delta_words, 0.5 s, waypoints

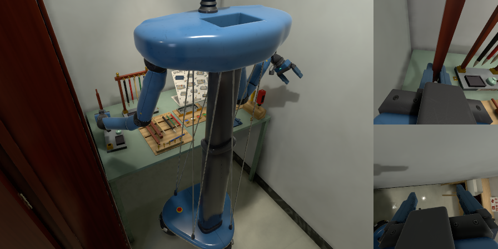R 655 629 1270, 70 64 -31, 37 -70 -61, 94. L -595 885 1288, -34 25 90, 93 0 35, 17. Base. Camera 1851, -1 61 79, 100 1 0

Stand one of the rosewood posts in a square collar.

R right 0 L down 1 near 1 open 12 B500500500
